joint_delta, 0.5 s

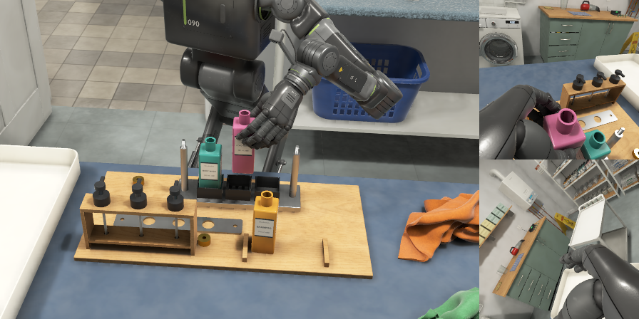R joints 118 49 -67 117 -128 94 -25, 497 -187 537, 83 53 -18, 50 -85 -17, 96, tips 15 -12 123, 21 106 124, 4 106 125, -13 107 122, -28 104 102. L joints 27 57 0 120 67 -73 62, 477 284 211, 21 -65 -73, -95 -31 -1, 42, tips 15 -17 124, 21 -74 125, 5 -74 125, -12 -74 121, -28 -70 109. Torso joints 292. Base. Camera 1506 695 933, -75 -31 -59, -40 92 3

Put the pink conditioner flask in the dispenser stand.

L422481511515476548475485t502472493i499516497m500508498r499502500l500500500 B500500500
